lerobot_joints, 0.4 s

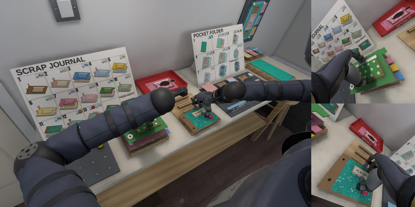R joints 61 73 -78 131 40 -66 66, 457 -269 39, 0 0 -100, 100 1 0, 22, tips 17 21 106, 16 73 108, 7 44 75, -10 41 66, -21 39 59. L joints 73 20 -78 118 40 -106 91, 478 11 105, 1 0 -100, -99 -11 -1, 57, tips 14 -11 125, 24 -81 126, 7 -85 125, -10 -43 56, -22 -41 51. Torso joints 604. Base. Camera 106 206 598, 61 -39 -69, -50 -86 6
{"right_j1.pos": 61.4, "right_j2.pos": 73.0, "right_j3.pos": -77.7, "right_j4.pos": 130.8, "right_j5.pos": 40.4, "right_j6.pos": -66.0, "right_j7.pos": 66.4, "right_grip.pos": 23, "right_thumb_x.pos": 16.9, "right_thumb_y.pos": 21.0, "right_thumb_z.pos": 106.4, "right_index_x.pos": 16.5, "right_index_y.pos": 72.9, "right_index_z.pos": 108.2, "right_middle_x.pos": 6.5, "right_middle_y.pos": 43.7, "right_middle_z.pos": 74.6, "right_ring_x.pos": -9.6, "right_ring_y.pos": 40.5, "right_ring_z.pos": 65.7, "right_little_x.pos": -21.1, "right_little_y.pos": 38.9, "right_little_z.pos": 59.5, "left_j1.pos": 73.0, "left_j2.pos": 20.1, "left_j3.pos": -77.9, "left_j4.pos": 117.5, "left_j5.pos": 39.6, "left_j6.pos": -106.2, "left_j7.pos": 90.6, "left_grip.pos": 59, "left_thumb_x.pos": 14.1, "left_thumb_y.pos": -11.2, "left_thumb_z.pos": 124.5, "left_index_x.pos": 24.5, "left_index_y.pos": -80.6, "left_index_z.pos": 125.6, "left_middle_x.pos": 7.1, "left_middle_y.pos": -85.4, "left_middle_z.pos": 125.4, "left_ring_x.pos": -10.1, "left_ring_y.pos": -43.3, "left_ring_z.pos": 55.6, "left_little_x.pos": -21.8, "left_little_y.pos": -41.5, "left_little_z.pos": 51.4, "t1.pos": 603.7, "forward.pos": 0.0, "left.pos": 0.0, "turn_left.pos": 0.0}

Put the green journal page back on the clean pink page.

{"right_j1.pos": 61.4, "right_j2.pos": 73.0, "right_j3.pos": -77.7, "right_j4.pos": 130.8, "right_j5.pos": 40.4, "right_j6.pos": -66.0, "right_j7.pos": 66.4, "right_grip.pos": 23, "right_thumb_x.pos": 16.8, "right_thumb_y.pos": 20.9, "right_thumb_z.pos": 106.4, "right_index_x.pos": 16.5, "right_index_y.pos": 72.9, "right_index_z.pos": 108.1, "right_middle_x.pos": 6.5, "right_middle_y.pos": 43.7, "right_middle_z.pos": 73.8, "right_ring_x.pos": -9.7, "right_ring_y.pos": 40.6, "right_ring_z.pos": 65.8, "right_little_x.pos": -21.1, "right_little_y.pos": 38.9, "right_little_z.pos": 58.9, "left_j1.pos": 72.8, "left_j2.pos": 19.6, "left_j3.pos": -78.1, "left_j4.pos": 117.1, "left_j5.pos": 39.4, "left_j6.pos": -106.0, "left_j7.pos": 90.4, "left_grip.pos": 44, "left_thumb_x.pos": 16.8, "left_thumb_y.pos": -41.5, "left_thumb_z.pos": 118.2, "left_index_x.pos": 22.8, "left_index_y.pos": -65.6, "left_index_z.pos": 123.6, "left_middle_x.pos": 6.3, "left_middle_y.pos": -70.1, "left_middle_z.pos": 122.5, "left_ring_x.pos": -10.2, "left_ring_y.pos": -43.6, "left_ring_z.pos": 55.3, "left_little_x.pos": -21.4, "left_little_y.pos": -41.5, "left_little_z.pos": 51.4, "t1.pos": 603.6, "forward.pos": 0.0, "left.pos": 0.0, "turn_left.pos": 0.0}
